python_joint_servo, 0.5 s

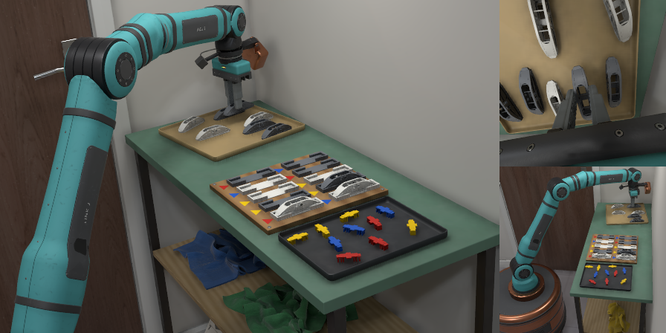R joints -39 30 69 0 80 25, 754 560 58, 0 0 -100, -24 97 0, 20. Camera -30 -1305 761, 36 84 -40, 90 -43 -9
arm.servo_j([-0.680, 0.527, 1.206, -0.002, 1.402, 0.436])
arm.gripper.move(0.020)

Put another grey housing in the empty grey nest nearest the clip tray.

arm.servo_j([-0.626, 0.412, 1.335, -0.001, 1.391, 0.416])
arm.gripper.move(0.000)
